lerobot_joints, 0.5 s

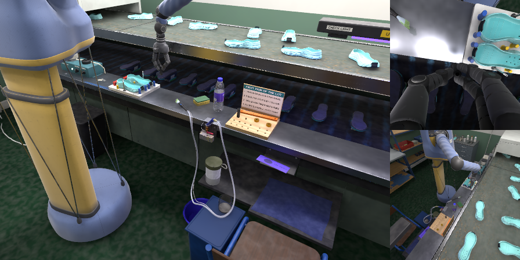R joints 88 56 -119 116 -60 -13 64, 600 -342 923, 1 4 -100, 14 99 4, 2, tips 0 -13 176, 15 14 178, -15 9 178. Torso joints 906. Base. Camera -1010 -1080 1562, 80 24 -55, 30 -96 1
{"j1.pos": 87.8, "j2.pos": 56.2, "j3.pos": -118.6, "j4.pos": 115.6, "j5.pos": -60.4, "j6.pos": -13.3, "j7.pos": 64.1, "grip.pos": 1, "thumb_x.pos": 0.0, "thumb_y.pos": -13.5, "thumb_z.pos": 176.1, "index_x.pos": 15.2, "index_y.pos": 13.7, "index_z.pos": 178.3, "middle_x.pos": -15.2, "middle_y.pos": 8.8, "middle_z.pos": 178.0, "t1.pos": 906.3, "forward.pos": 0.0, "left.pos": 0.0, "turn_left.pos": 0.0}

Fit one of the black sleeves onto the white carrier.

{"j1.pos": 85.0, "j2.pos": 41.8, "j3.pos": -113.7, "j4.pos": 110.7, "j5.pos": -63.3, "j6.pos": -13.6, "j7.pos": 95.2, "grip.pos": 0, "thumb_x.pos": 0.0, "thumb_y.pos": -7.0, "thumb_z.pos": 173.4, "index_x.pos": 15.2, "index_y.pos": 5.7, "index_z.pos": 175.3, "middle_x.pos": -15.2, "middle_y.pos": 6.7, "middle_z.pos": 177.3, "t1.pos": 911.0, "forward.pos": 0.0, "left.pos": 0.0, "turn_left.pos": 0.0}
